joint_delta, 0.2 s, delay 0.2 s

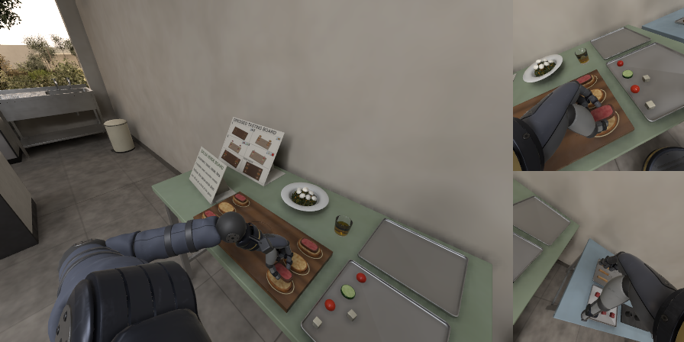R joints 100 65 -77 120 -106 86 -125, 500 -260 313, 0 0 -100, 100 0 0, 96, tips 15 -12 123, 21 106 124, 4 106 125, -13 107 122, -28 104 102. L joints -32 59 19 133 57 -54 37, 388 298 81, 2 -37 -93, -100 -2 -1, 16, tips 15 -26 124, 15 -69 126, 6 -45 64, -10 -43 57, -21 -42 52. Torso joints 733. Base. Camera 106 70 619, 54 67 -51, 78 -63 0

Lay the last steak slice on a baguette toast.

R500500500501499500501500t500500500 L488484518503481486518485t501496500i501505498m500500500r500500500l500500500 B500500500
